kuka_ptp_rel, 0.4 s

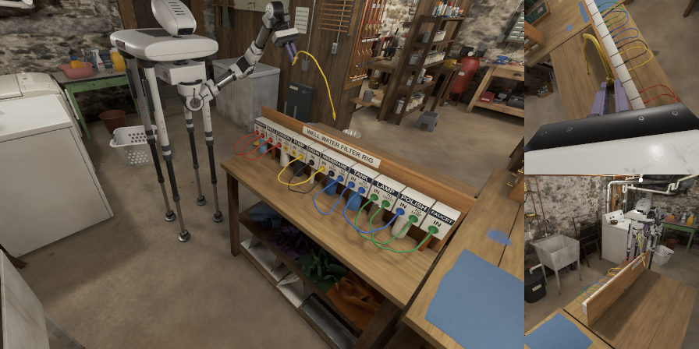R joints -79 112 44 76 80 97 5, 708 277 1413, 66 -4 -75, -22 -96 -14, 11. Torso joints 668. Base. Camera 1478 -625 1625, -58 56 -59, 67 74 4

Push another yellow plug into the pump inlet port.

PTP_REL {A1 13.65, A2 1.22, A3 6.02, A4 -4.40, A5 -1.16, A6 2.43, A7 29.46}
GRIP(0.4)
